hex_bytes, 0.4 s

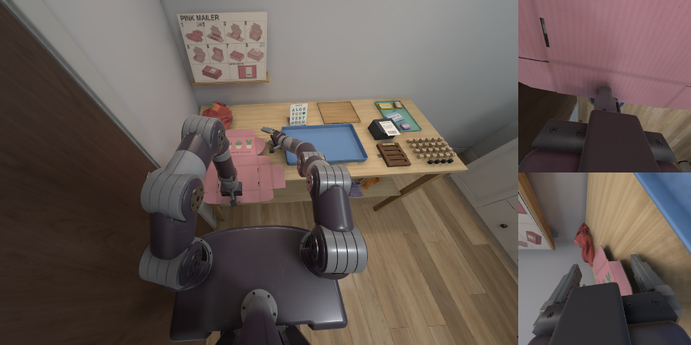R 46 756 714, -63 38 68, 39 91 -14, 92. L -126 813 343, 0 100 -4, 100 0 4, 0. Base. Camera 1619, 0 85 52, 100 0 0

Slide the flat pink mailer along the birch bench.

7F27FA83280080080004680280A8808077F97FEFF7800800800
